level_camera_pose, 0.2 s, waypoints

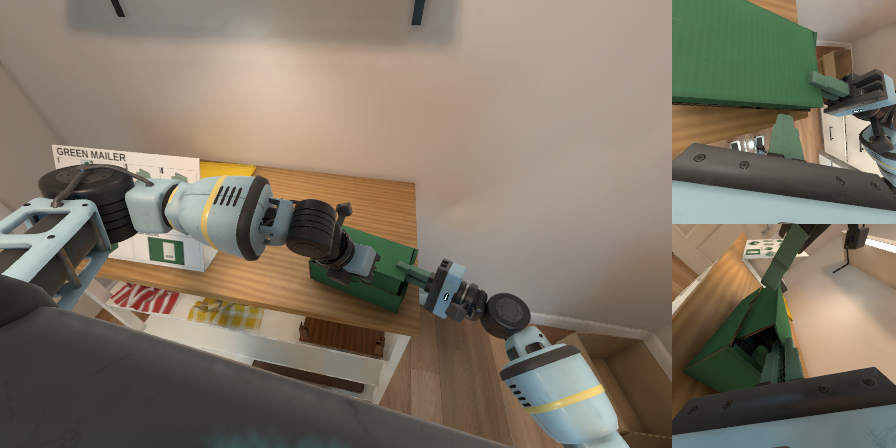R 149 486 356, -81 8 58, 12 -95 29, 5. L 66 462 319, 49 85 17, 78 -35 -51, 0. Base. Head 15 44. Camera 592, 0 70 72, 100 0 0
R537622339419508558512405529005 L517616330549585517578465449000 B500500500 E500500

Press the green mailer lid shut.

R537622339419508558512405530000 L515610333541591507581467452000
